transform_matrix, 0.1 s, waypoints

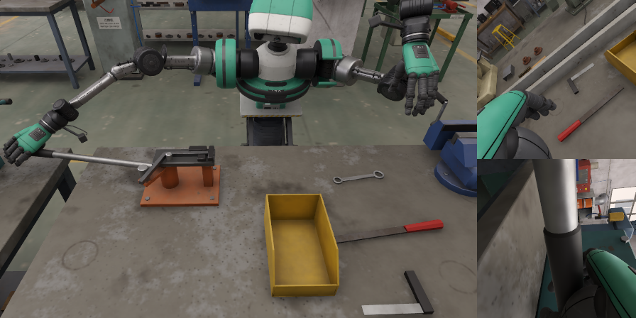R 472 -889 56, 5 -73 -68, 97 -12 20, 21, tips 17 28 124, 21 64 125, 4 65 125, -12 65 122, -27 67 109. L 567 266 326, 1 0 -100, -100 0 -1, 96, tips 15 12 123, 21 -106 124, 4 -106 125, -13 -107 122, -28 -104 102. Camera 1270 -168 707, -77 1 -64, 1 100 0
right matrix: 0.228 0.972 0.051 0.472 0.668 -0.118 -0.735 -0.889 -0.708 0.201 -0.676 0.056; gripper: 0.021; thumb: 0.017 0.028 0.124; index: 0.021 0.064 0.125; middle: 0.004 0.065 0.125; ring: -0.012 0.065 0.122; little: -0.027 0.067 0.109
left matrix: 0.004 -1.000 0.006 0.567 -1.000 -0.004 -0.004 0.266 0.004 -0.006 -1.000 0.326; gripper: 0.096; thumb: 0.015 0.012 0.123; index: 0.021 -0.106 0.124; middle: 0.004 -0.106 0.125; ring: -0.013 -0.107 0.122; little: -0.028 -0.104 0.102

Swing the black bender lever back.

right matrix: 0.226 0.974 -0.001 0.485 0.667 -0.155 -0.729 -0.886 -0.710 0.164 -0.685 0.056; gripper: 0.007; thumb: 0.015 0.051 0.119
left matrix: 0.000 -1.000 0.000 0.567 -1.000 0.000 0.000 0.265 0.000 0.000 -1.000 0.326
